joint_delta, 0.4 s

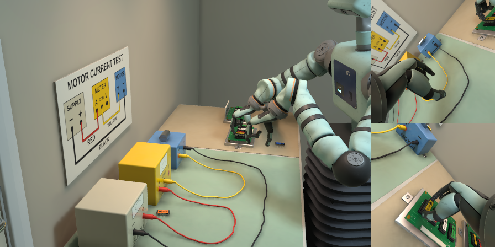R joints 49 37 -48 127 76 -145 139, 445 -116 46, 0 0 -100, 96 -26 0, 20, tips 13 17 105, 13 61 105, 5 38 53. L joints 45 51 -28 137 84 -118 90, 434 153 121, 0 0 -100, -96 29 0, 30, tips 13 -10 105, 13 -69 105, 5 -37 63. Torso joints 203. Base. Camera 704 1331 638, -3 -93 -36, -100 4 0

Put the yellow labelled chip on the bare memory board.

R493500494496476519486485t501509499i501492498m500500500 L500500500500500500500501t500500500i500500500m500500500 B500500500
